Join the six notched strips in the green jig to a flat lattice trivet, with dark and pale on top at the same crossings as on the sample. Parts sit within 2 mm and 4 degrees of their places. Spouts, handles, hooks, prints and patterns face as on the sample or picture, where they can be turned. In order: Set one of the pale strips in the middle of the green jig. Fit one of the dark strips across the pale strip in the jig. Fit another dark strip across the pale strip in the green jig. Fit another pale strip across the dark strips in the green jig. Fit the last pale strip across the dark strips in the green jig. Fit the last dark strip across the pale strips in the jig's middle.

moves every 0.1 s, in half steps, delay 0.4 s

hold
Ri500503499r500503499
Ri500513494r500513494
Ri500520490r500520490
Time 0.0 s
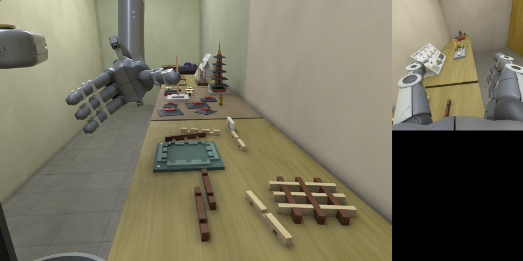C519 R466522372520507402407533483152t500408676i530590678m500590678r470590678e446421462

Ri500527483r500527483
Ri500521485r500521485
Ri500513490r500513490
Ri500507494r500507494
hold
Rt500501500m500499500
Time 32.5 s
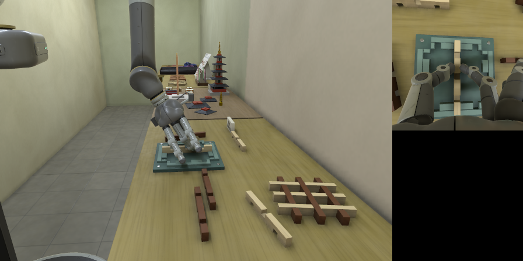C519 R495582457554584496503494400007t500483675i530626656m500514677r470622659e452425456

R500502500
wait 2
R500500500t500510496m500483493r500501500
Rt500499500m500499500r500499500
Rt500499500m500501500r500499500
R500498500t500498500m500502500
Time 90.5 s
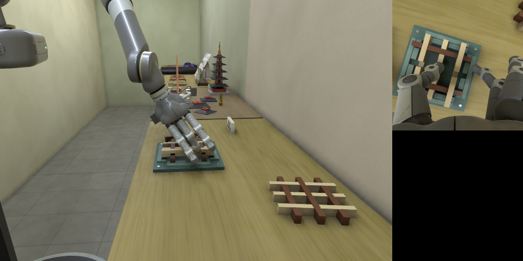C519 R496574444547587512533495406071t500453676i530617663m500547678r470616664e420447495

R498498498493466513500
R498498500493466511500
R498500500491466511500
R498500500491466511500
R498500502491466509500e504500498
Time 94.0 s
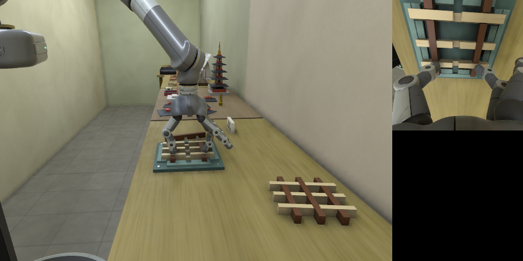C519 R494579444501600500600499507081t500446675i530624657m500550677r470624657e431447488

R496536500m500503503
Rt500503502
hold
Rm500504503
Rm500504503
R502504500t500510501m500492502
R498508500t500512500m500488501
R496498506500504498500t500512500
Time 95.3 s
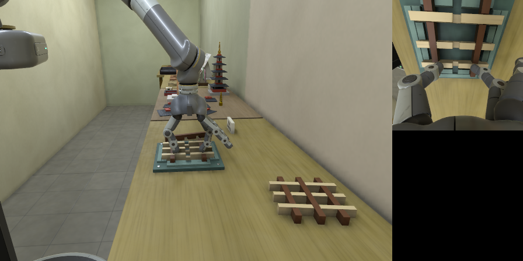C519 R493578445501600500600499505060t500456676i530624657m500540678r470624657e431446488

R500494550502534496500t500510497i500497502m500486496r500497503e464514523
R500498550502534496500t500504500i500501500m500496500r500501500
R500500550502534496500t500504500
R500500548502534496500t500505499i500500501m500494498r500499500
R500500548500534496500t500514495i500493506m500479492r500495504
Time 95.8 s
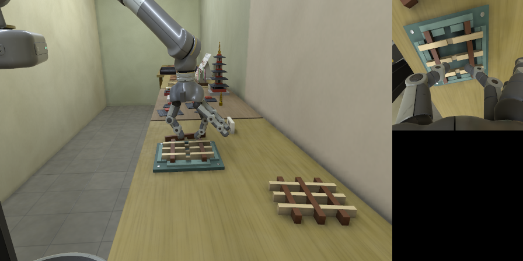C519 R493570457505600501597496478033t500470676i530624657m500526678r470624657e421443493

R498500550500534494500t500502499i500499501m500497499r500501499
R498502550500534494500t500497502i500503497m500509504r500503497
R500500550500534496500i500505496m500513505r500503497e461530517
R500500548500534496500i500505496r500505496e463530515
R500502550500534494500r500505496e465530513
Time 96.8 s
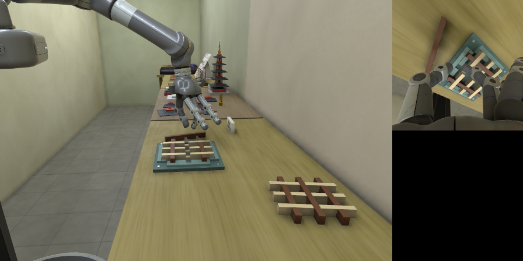C519 R493570485512599495562488422021t500477676i530623658m500521678r470621660e399455504

R503518536500520498500i500503497
R500520526500514498500
R499516518500510498500
R499510512
R500504506500502500500
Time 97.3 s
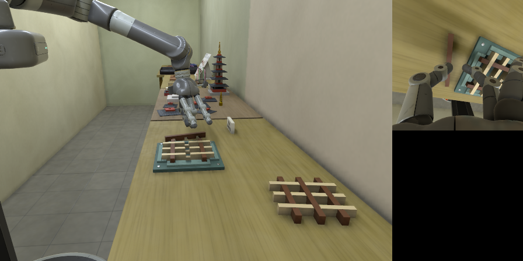C519 R493574497513598489537485408021t500477676i530623659m500521678r470623659e393465505

R502502502
hold
hold
hold
R500506498
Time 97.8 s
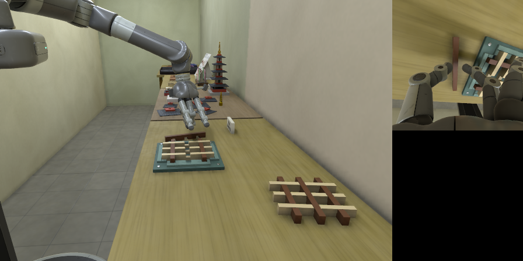C519 R493577501513598487530484406021t500477676i530622659m500521678r470623659e393470505

R500512498502500500500
R500518498
R500522498
R500522500
R500520500
R500518500e498520498
R500514500e496520498
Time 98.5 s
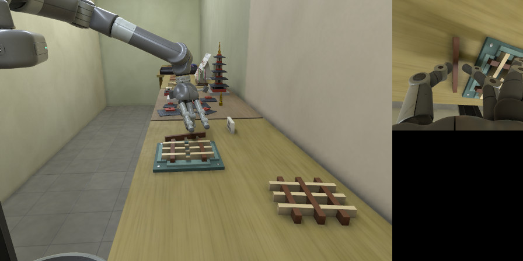C519 R493580501513598488531485406021t500477676i530622659m500521678r470623659e394471505

R500508500e502506500
R500504500
hold
R500500500
hold
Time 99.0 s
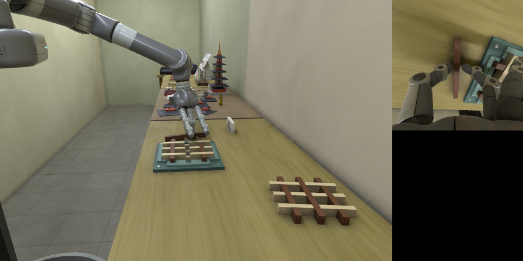C519 R493585501513598488531485406021t500477676i530622659m500521678r470623659e394476505

hold
Rt500504500i500502498m500496500
Rt500505500m500495500
Rt500505500m500495500
Rt500505500i500503497m500495500
Rt500502500m500495500
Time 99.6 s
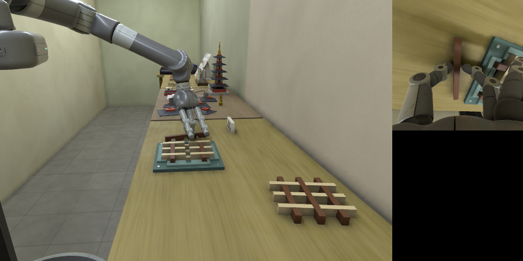C519 R493586501513598488531485406021t500477676i530622659m500521678r470623659e394476505

Rt500507497i500502498m500488495r500500499
Rt500515493i500499501m500476488r500497503
Rt500522489i500495504m500468482r500494505
R500498500i500493506r500493506
R500486500t500522490i500492506m500468483r500492506
R500472498500498500500i500493505r500493505
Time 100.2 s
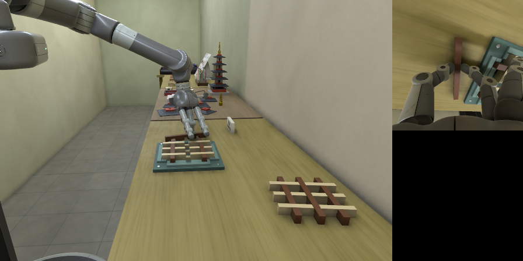C519 R493586501513598488531485406010t500482676i530621661m500515678r470622659e394476505

R499456490500494500500i500496503r500496503
R498446478500488500500
R500452470500480502500e494458504
R497466464500472502500e498460500
R497478464500468502500i500499500r500499500e506458498
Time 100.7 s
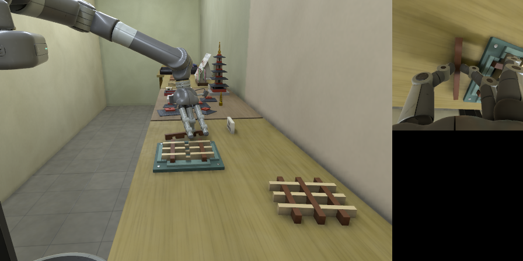C519 R493583501513598489531485406007t500483675i530609669m500514677r470609669e394473505

R497486464500466502500e510464497
R499492464500466502500
R500496468502466502500i500495503r500495503
R498500466502466502500i500493504r500493504
R498496468500466502500
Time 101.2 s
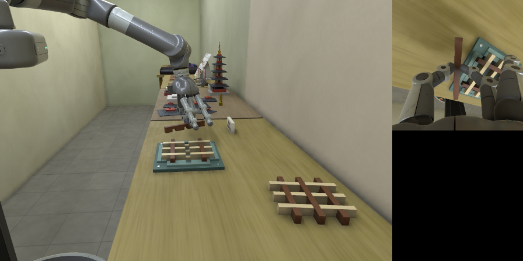C519 R492572493515599492551486415007t500483675i530608670m500514677r470608670e393461505

R498498468500466502500
R498500468500466502500i500497501r500497501e523478490
R500498468500466502500e523482490
R500498468500466502500i500497501r500497501e529480488
R500500468500466502500i500497501r500496501e529480488
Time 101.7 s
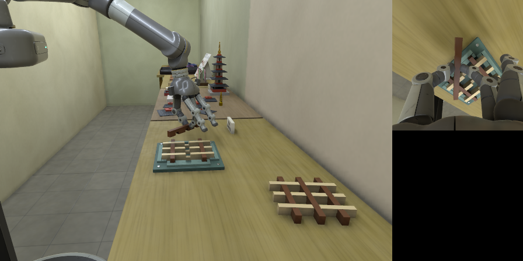C519 R492570484515599499576488436007t500483675i530601674m500514677r470601674e398452504

R498502468500466502500e531482486
R498502468500466502500e535482483
R497502466500466502500e535486483
R499504466500468502500e531490486
R500506468500472502500
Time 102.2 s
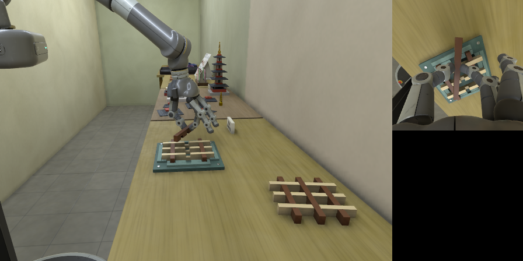C519 R492570475513599504593489465007t500483675i530597675m500514677r470596675e406446500

R498512468500478502500
R498518470500482502500
R500518478500488500500
R501516488500494500500
R500512494
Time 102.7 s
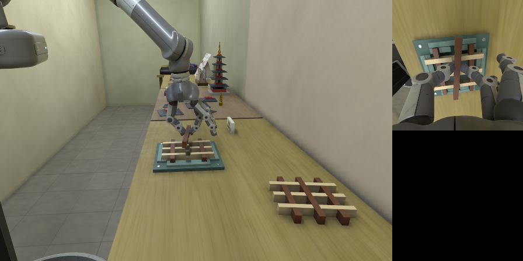C519 R491572466509599508599491495007t500483675i530595676m500514677r470594676e415442496

R500506498
hold
hold
R500504498500498500500
R500508498502496500500
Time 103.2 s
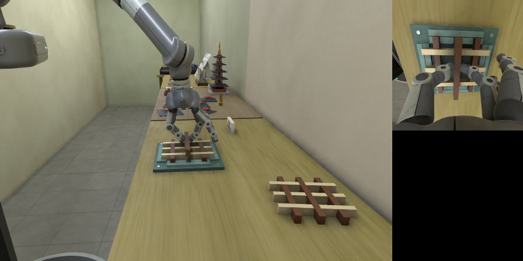C519 R491576461508599509600492505007t500483675i530595676m500514677r470594676e420444494

R502510498
R500510498500498502500
R498508500
R500506500
R500504500
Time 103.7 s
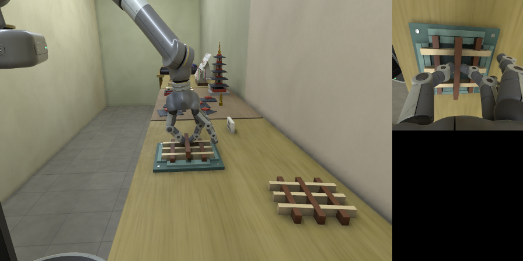C519 R491578461508599510599491507007t500483675i530595676m500514677r470594676e421445494

R500504500
hold
hold
hold
hold
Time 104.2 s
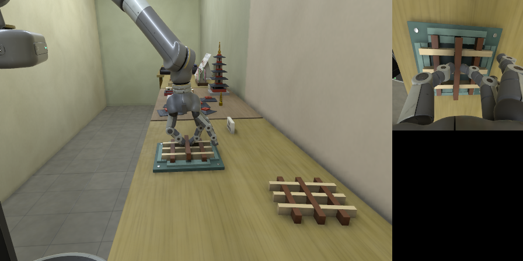C519 R491579461507599510599492508007t500483675i530595676m500514677r470594676e422446493

R498502498
hold
hold
hold
R500502498
R498502496
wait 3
Rt500511496m500483493
R500498496t500499500m500499500
Rt500499500m500501500
R500498498500502500500t500497500m500502500
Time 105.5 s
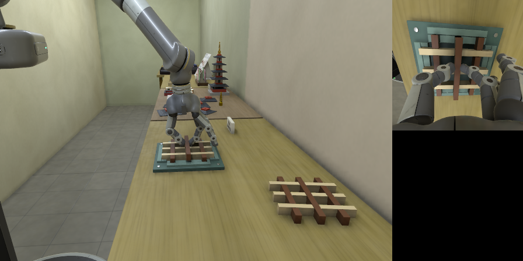C519 R491579461507599510599492508007t500483675i530595676m500514677r470594676e422446493

R500496498500508500500t500497500m500503500
R500490500498516500500t500492500i500508496m500508500r500509496e486500507
R500484502498524500500t500484500i500518490m500516500r500516492e479502512
R498482502498530502500t500477500i500520488m500522500r500521488
R500480500498534502500t500473500i500518488m500526500r500518488
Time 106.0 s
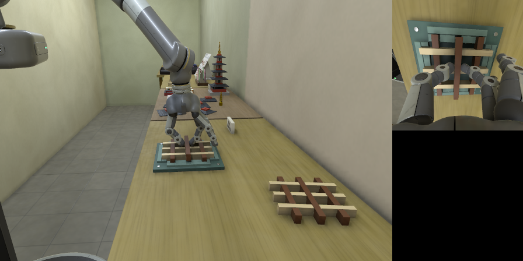C519 R491579460507599509600492506013t500481676i530595676m500517678r470594676e422446493

R500480500498536502500i500512491m500519500r500513490
R500484498498538502500i500508494r500508493
R502490498498538502500r500505496
R502496496500536502500i500502498
R502500494500536502500r500501499e492516507
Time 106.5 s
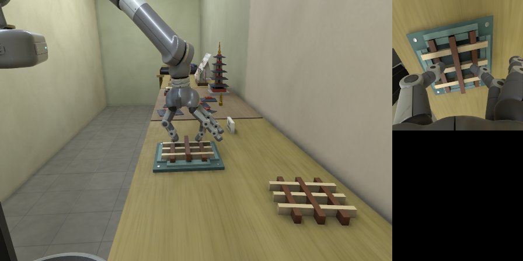C519 R491574460508600506598493479065t500455676i530619662m500544678r470618663e418445495

R502500494498536502500i500503497
R502500496498536502500
R502500494500536502500
R501500492500536504500
R502500494500536504500
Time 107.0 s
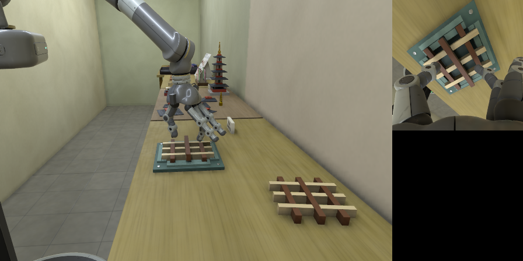C519 R491573459507600502584495446080t500447676i530622660m500550678r470624658e415447497

R502500496500536502500e498520504
R502500496500536502500
R502500494500536502500
R502502494500536502500
R500504496500536502500
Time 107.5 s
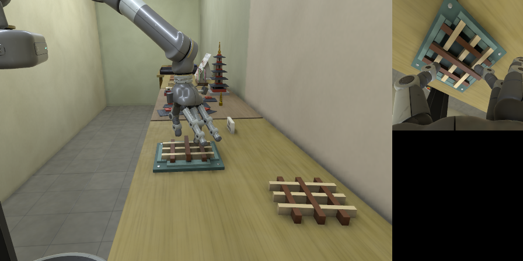C519 R491573457505600499559497420080t500447676i530622659m500550678r470624657e415450498

R500504498500536504500
R500504500502536504500
R502504500502528502500e498512502
R500502500500520500500
R500500500500510500500
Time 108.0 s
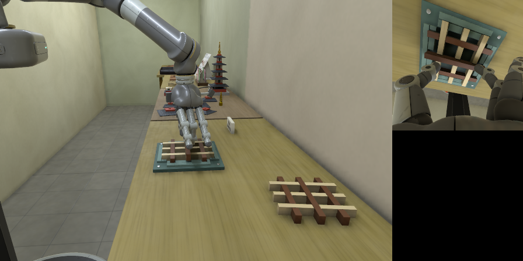C519 R491573456502600498527498404080t500447676i530622659m500550678r470624657e415454498

R500500498500504500500
hold
R500500500
hold
hold
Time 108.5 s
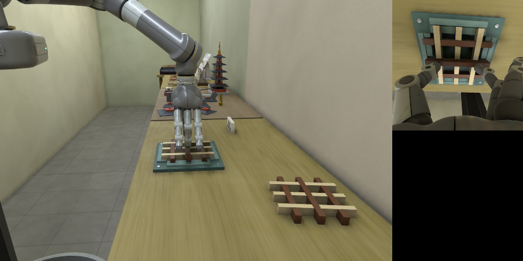C519 R492574456500600499507499400080t500447676i530622659m500550678r470624657e415457498

R500496496502500500500
R499492490504500500500
R501490480510500501500
R504492472514500501500
R505492464518500501500
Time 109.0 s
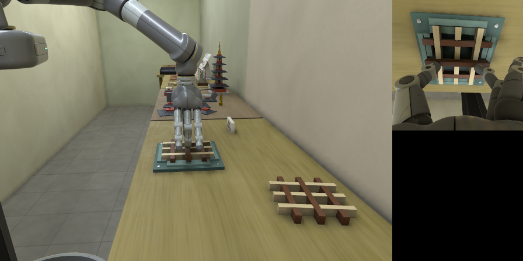C519 R492574456500600499507499400080t500447676i530622659m500550678r470624657e415457498

R503494458520500503500
R503496456520500503500e563480457
R503500458520500503500
R500514476512500501500
R501526492
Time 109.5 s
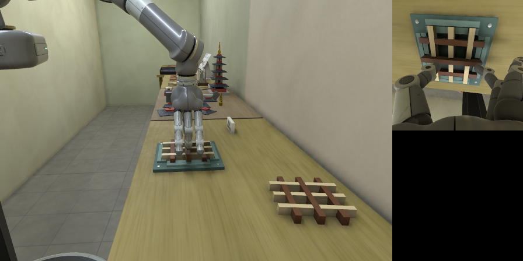C519 R492571449500599511507511401080t500447676i530622659m500550678r470624657e424451493

R500526502
R500516502
R498508502500500500500
R498502504
R499500508
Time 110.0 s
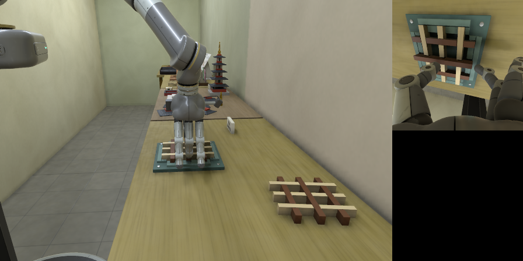C519 R492575442499597522507523403080t500447676i530622659m500550678r470624657e437449484

R501500508
R500500506
R498500506
R499500508
R499500508
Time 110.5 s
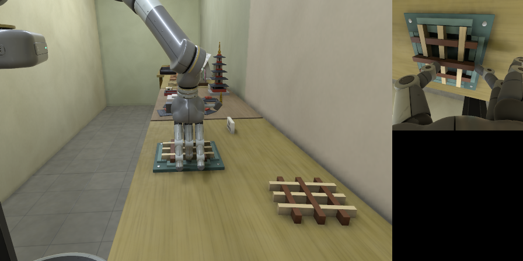C519 R492576444498597522507522403080t500447676i530622659m500551678r470624657e437451485

R500500506
R500500506m500496500
Rm500495500
Rm500493500
hold
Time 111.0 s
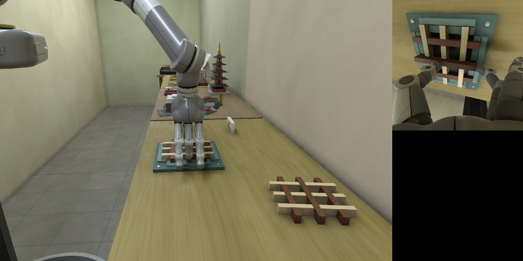C519 R492576445499598522507522403084t500447676i530622659m500555678r470624657e436451485

Rm500492500
Rm500492500
R500500504m500491500
R500500506
R499502508m500491500
R499502508
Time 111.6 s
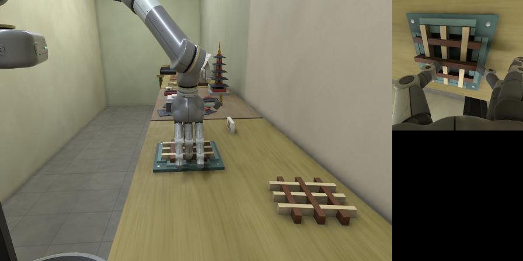C519 R492576445499598522507522403083t500447676i530622659m500554678r470624657e436451486

hold
hold
Rm500493499
hold
hold
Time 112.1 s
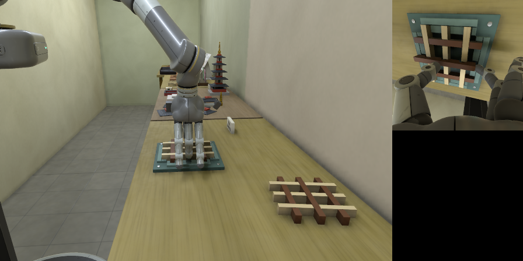C519 R492577446499598522507522403081t500447676i530622659m500551678r470624657e435451486

hold
R500500500m500495500
R500500496
R501500490m500496500
R501500486m500497500
R501498482m500501500
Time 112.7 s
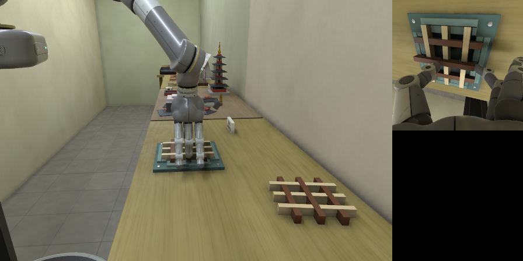C519 R492577446499598522507522403079t500447676i530622659m500549678r470624657e435451486

R501494480m500504500
R501486488m500505500
R500478496e494490502
R500474500
R500474500
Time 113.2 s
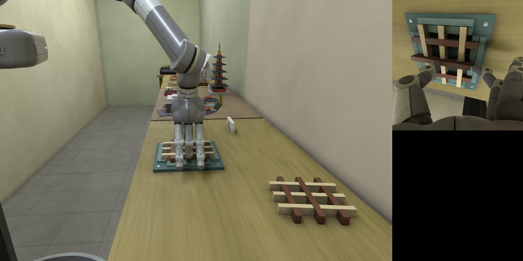C519 R492577443499597522507522403075t500447676i530622659m500546678r470624657e437450484

R500478500
R500482500
R500488502494500500500
R500496506490500499500
R498508526486500499500
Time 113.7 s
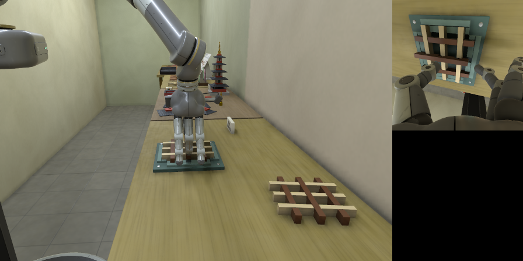C519 R492571442499597522507522403080t500447676i530622659m500550678r470624657e436447484

R497516546484500499500
R497520562482500499500
R497520564482500497500e431542545
R497518544484500497500e444540534
R497514518488500499500e469530518
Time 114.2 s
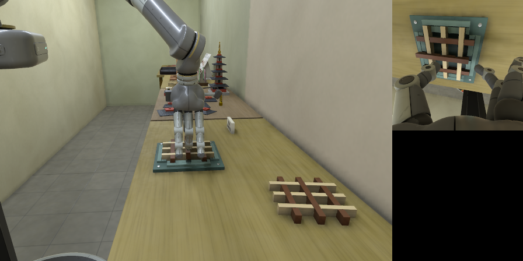C519 R492569444499599516507516402080t500447676i530622659m500550678r470624657e431447488

R500506504494500498500
hold
R500500500500500500500
hold
hold
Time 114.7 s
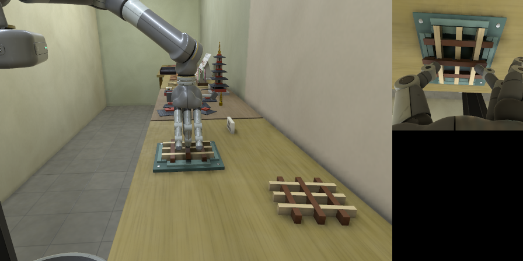C519 R492574457500600500507500400080t500447676i530622659m500550678r470624657e416456498

hold
R498496504498500500500
R499492510496500500500
R497494520492500501500
R496498530488498499500
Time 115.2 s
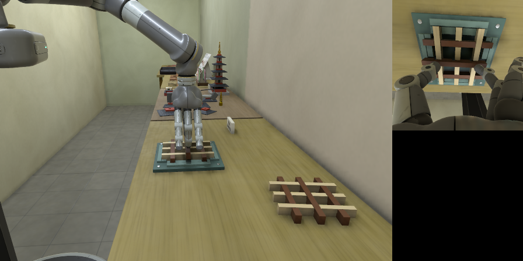C519 R492574457500600499507499400080t500447676i530622659m500550678r470624657e416457498

R497498538486498499500
R497496542482500499500
R495498546482500499500
R495502546482500497500
R498514530488500499500
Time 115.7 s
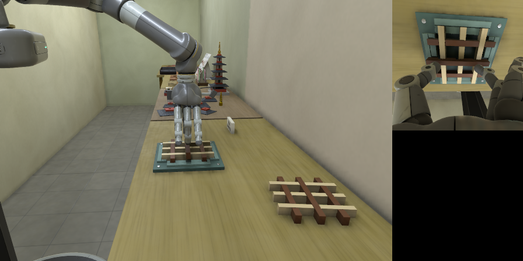C519 R491573461500600493507493401080t500447676i530622659m500550678r470624657e410458501

R499526510
R500526498500500500500e498522500
R500516498
R500506496
R502502494
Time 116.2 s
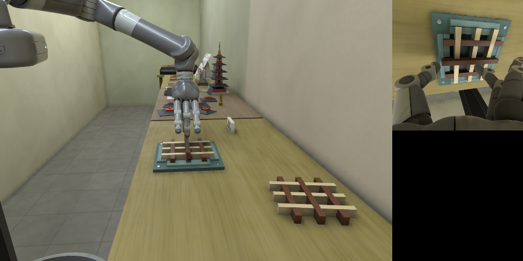C519 R490574472502597478507478403080t500447676i530622659m500550678r470624657e401466504

R501502492
R499500492
R499498492
R501500492
R502500494
